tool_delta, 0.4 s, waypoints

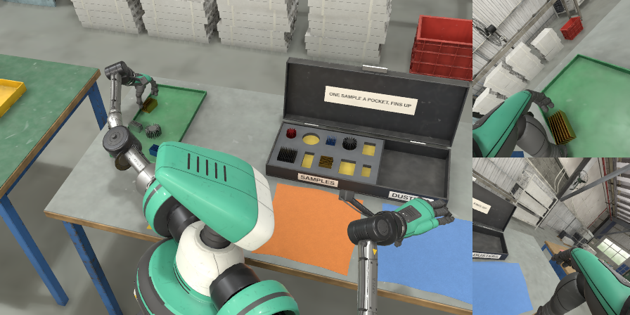R 355 938 678, 37 90 22, 78 -43 45, 96, tips 15 -12 123, 21 106 124, 4 106 125, -13 107 122, -28 104 102. L -414 1203 1512, -1 100 -1, -48 -1 -88, 72, tips 15 -3 124, 24 -90 126, 7 -90 125, -10 -40 66, -21 -39 60. Base. Camera 1253, -4 71 70, 100 6 0

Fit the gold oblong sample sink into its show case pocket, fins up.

R500500500 L500499518500500500501t500500500i500500500m500500500r500499499l500500500 B500500500
